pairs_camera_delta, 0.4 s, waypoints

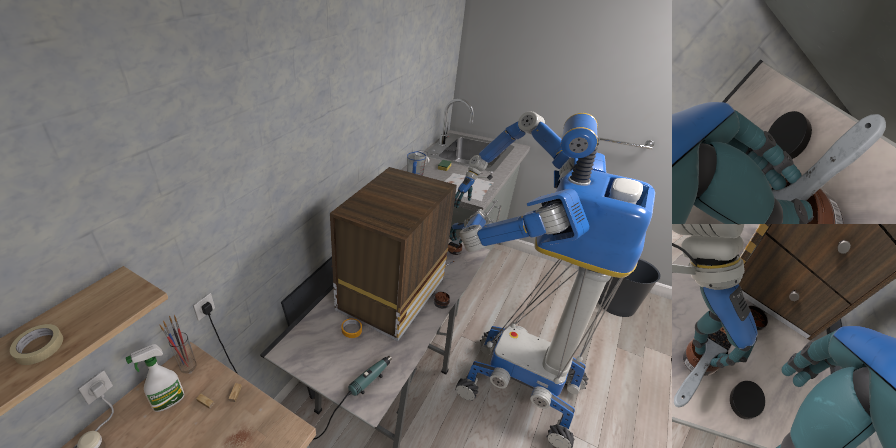R 697 -121 2256, 4 83 56, -80 36 -48, 92, tips 15 -7 124, 21 100 125, 4 100 125. L 661 85 2236, 4 82 57, 73 37 -58, 18, tips 15 -29 124, 21 -59 125, 4 -65 125. Base. Camera 2174, -3 -83 -56

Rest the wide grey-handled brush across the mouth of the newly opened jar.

R: position x=+0 y=+0 z=+0 rotation rx=+0.1 ry=+0.0 rz=+0.0 thumb thumb_x=+0 thumb_y=+0 thumb_z=+0 index index_x=+0 index_y=+0 index_z=+0 middle middle_x=+1 middle_y=+0 middle_z=+0 | L: position x=-2 y=+0 z=-2 rotation rx=-0.1 ry=-0.4 rz=-0.3 grip=-15 thumb thumb_x=+1 thumb_y=-18 thumb_z=-5 index index_x=+0 index_y=+11 index_z=-4 middle middle_x=+0 middle_y=+7 middle_z=-3 | base forward=+0 left=+0 turn_left=+0.0
